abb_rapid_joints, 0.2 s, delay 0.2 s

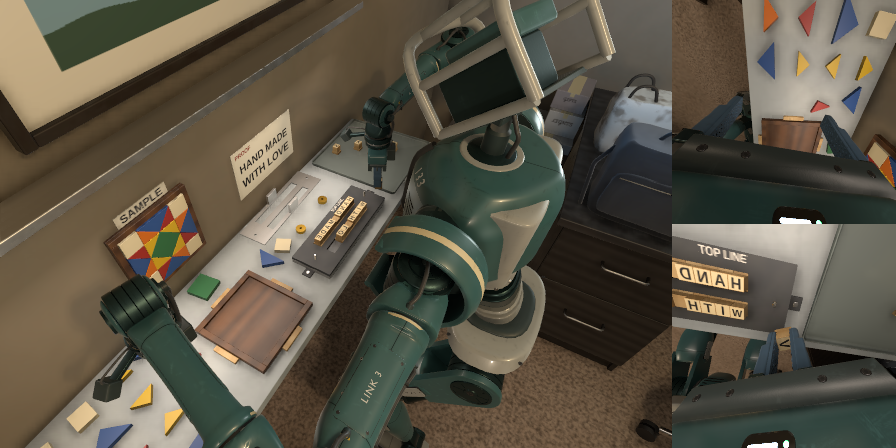R joints 107 56 -114 134 -87 78 52, 308 -199 78, -6 -1 -100, 41 -91 -1, 17. L joints 97 95 -85 109 -87 101 -84, 335 484 164, 1 0 -100, 99 -16 1, 110. Torso joints 333. Base. Camera -19 585 802, 35 -59 -73, -87 -50 -1
T_ROB_R: MoveAbsJ [107.0,55.8,-114.0,134.4,-86.8,78.0,51.9], vmax, fine, tool0;
T_ROB_R: g_MoveTo 17.0;
T_ROB_L: MoveAbsJ [97.1,94.6,-84.7,109.2,-86.7,101.4,-84.4], vmax, fine, tool0;
T_ROB_L: g_MoveTo 110.0;
Set_torso [333.1];
Set_base [0.0,0.0,0.0];

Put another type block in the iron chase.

T_ROB_R: MoveAbsJ [101.3,27.1,-107.2,121.9,-81.9,74.6,25.6], vmax, fine, tool0;
T_ROB_R: g_MoveTo 9.0;
T_ROB_L: MoveAbsJ [97.0,94.7,-84.8,109.2,-86.7,101.2,-84.4], vmax, fine, tool0;
Set_torso [334.0];
Set_base [-0.1,0.0,0.0];
